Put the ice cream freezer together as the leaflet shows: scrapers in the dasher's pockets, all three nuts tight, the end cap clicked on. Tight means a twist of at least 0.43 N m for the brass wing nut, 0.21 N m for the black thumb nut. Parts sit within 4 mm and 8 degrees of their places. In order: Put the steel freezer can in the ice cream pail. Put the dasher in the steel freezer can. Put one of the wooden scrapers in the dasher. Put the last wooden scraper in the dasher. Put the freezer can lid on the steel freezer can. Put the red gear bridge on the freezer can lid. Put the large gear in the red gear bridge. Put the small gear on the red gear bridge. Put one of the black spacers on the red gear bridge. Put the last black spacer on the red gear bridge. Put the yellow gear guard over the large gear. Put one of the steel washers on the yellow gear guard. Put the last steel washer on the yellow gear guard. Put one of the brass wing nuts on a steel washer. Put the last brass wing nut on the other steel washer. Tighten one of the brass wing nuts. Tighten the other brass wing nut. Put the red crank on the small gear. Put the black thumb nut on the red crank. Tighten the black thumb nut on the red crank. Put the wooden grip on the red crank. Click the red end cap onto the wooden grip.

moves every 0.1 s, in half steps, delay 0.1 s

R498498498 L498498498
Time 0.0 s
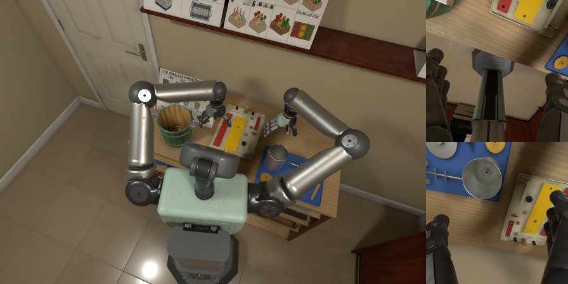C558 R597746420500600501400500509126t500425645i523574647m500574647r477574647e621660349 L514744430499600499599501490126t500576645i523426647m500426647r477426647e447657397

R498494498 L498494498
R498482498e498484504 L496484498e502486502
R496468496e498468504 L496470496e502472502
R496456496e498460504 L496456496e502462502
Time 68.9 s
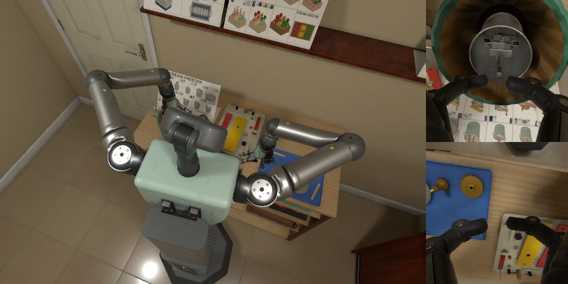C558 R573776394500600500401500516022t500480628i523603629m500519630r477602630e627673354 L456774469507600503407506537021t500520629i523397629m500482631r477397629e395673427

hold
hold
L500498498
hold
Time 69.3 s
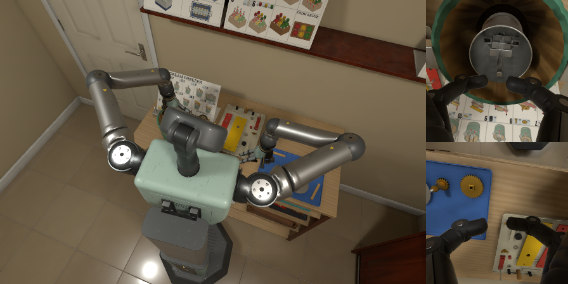C558 R573776394500600500401500516022t500480628i523603629m500519630r477602630e627673354 L456774469507600503407506537021t500520629i523397629m500482631r477397629e395673427

L500498498
hold
L500498498
hold
L500498498
Lt500502503m500498502
Lt500513512m500487511
Lt500532518m500466517
Lt500546514m500456514
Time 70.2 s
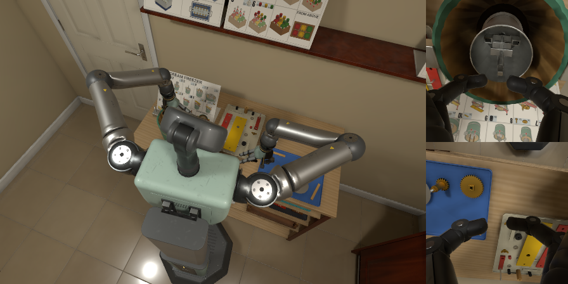C558 R573776394500600500401500516022t500480628i523603629m500519630r477602630e627673354 L457774469507600503407506537033t500526635i523397629m500475638r477397629e396673427

Lt500543506m500461506
Lm500473499
Lt500516497
hold
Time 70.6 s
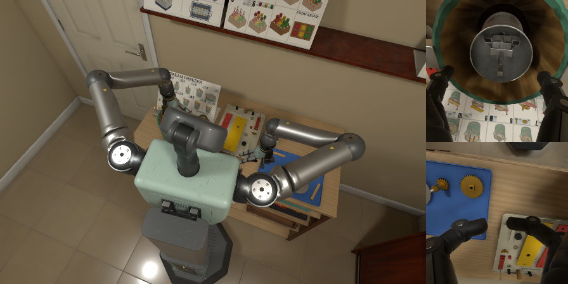C558 R573776394500600500401500516022t500480628i523603629m500519630r477602630e627673354 L457774469507600503407506537124t500571646i523397629m500430648r477397629e396673427

hold
R526512490500478500500
R554526483500456502500
R574536477500442502500
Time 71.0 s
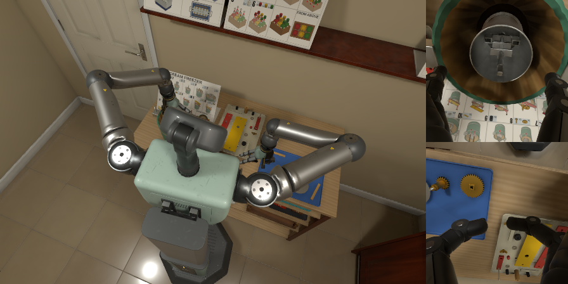C558 R577778393500600500400500504022t500480628i523603629m500519630r477602630e629676348 L456774469507600503407506537126t500575645i523397629m500426647r477397629e396673427

R584540475500434502500e527542424
R590542473500428502500e521546424
R588542475500428502500e515538432
R586542477500428502500e507528448
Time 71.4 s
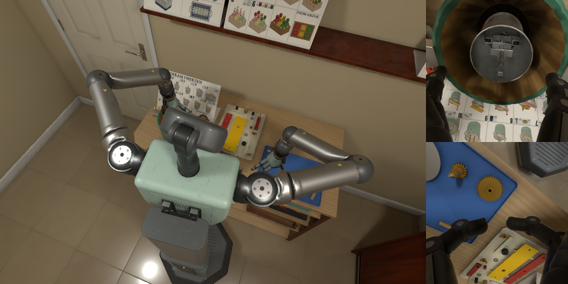C558 R596787388498600500410498456022t500480628i523603629m500519630r477602630e634685332 L457774469507600503407506537126t500576645i523397629m500426647r477397629e396672427

R586542475500428500500e505526456
R584540477500428500500e502520466
R584540475498428500500e502518474 Le502504502
R586540475500428500500e500518482 Le502498502
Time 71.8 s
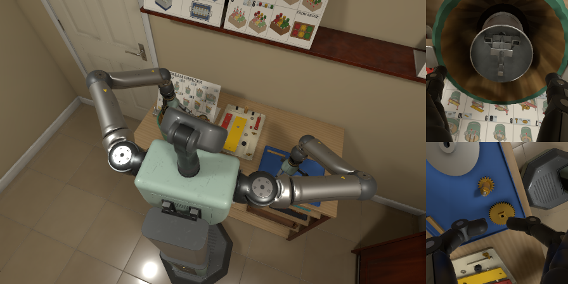C558 R615797383498600497447497415022t500480628i523603629m500519630r477602630e635690322 L457774469507600503407506537126t500576645i523397629m500426647r477397629e395673427

R584540475500430500500
R584540477500430500500
R584540477500428500500
R586540477500428500500
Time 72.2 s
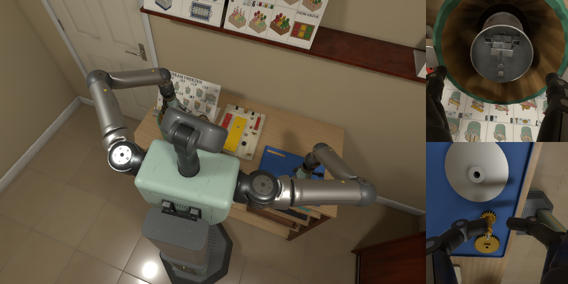C558 R635807378499600496498496400022t500480628i523603629m500519630r477602630e635692320 L457774469507600503407506537126t500576645i523397629m500426647r477397629e396673427

R584542475498428500500
R584540475500428498500e498520514
R582538477500430498500e498524518
R578538475500434498500
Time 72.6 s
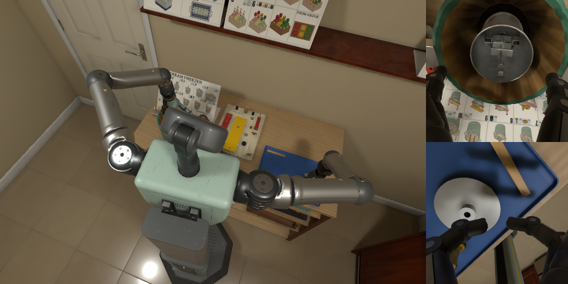C558 R654816373502600495550495413022t500480628i523603629m500519630r477602630e634696323 L457774469507600503407506537126t500576645i523397629m500426647r477397629e396673427

R570534481502440500500
R548522485500458500500
R522508494500478498500
R508500496
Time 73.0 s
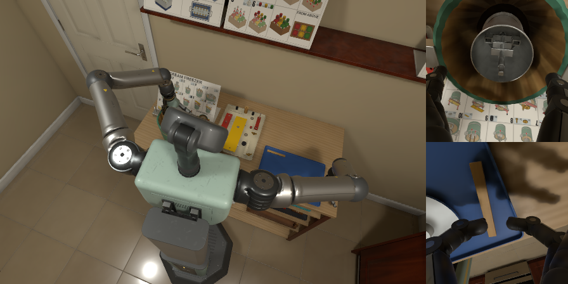C558 R667823370504600496577495437022t500480628i523603629m500519630r477602630e634698327 L457774469507600503407505537126t500576645i523397629m500426647r477397629e396673427

R500498496500498498500
hold
hold
hold
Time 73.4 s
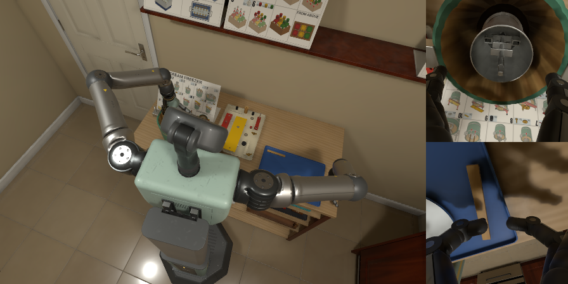C558 R668824369505600496580494440022t500480628i523603629m500519630r477602630e634698328 L457774469507600503407506537126t500576645i523397629m500426647r477397629e396673427

hold
R496496502
R494496502
hold
hold
